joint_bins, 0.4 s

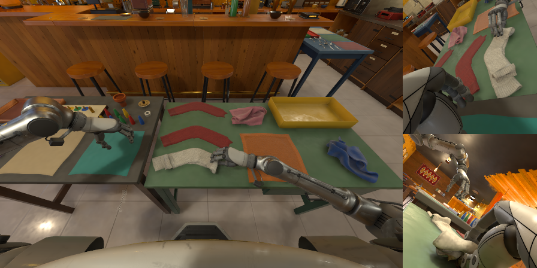R joints 12 54 -44 128 97 -16 -53, 440 -64 825, 22 67 -71, 23 67 70, 7, tips 17 40 135, 25 63 136, 7 62 137, -11 56 132. L joints 7 83 -9 134 93 -57 -16, 461 343 940, 0 0 -100, -50 87 0, 69, tips 12 -8 134, 25 -94 135, 7 -93 135, -11 -94 131. Torso joints 702. Base. Head 0 50. Camera 129 2 1397, 64 0 -77, 0 -100 0

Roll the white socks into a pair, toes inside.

129 128 126 129 122 130 131 0 127 116 133 129 134 130 128 132 129 128 132 128 128 128 128 128 128 128 128 170 128 128 128 128 128 128 128 128 128 128 128 128 128 128 128 128 128 128
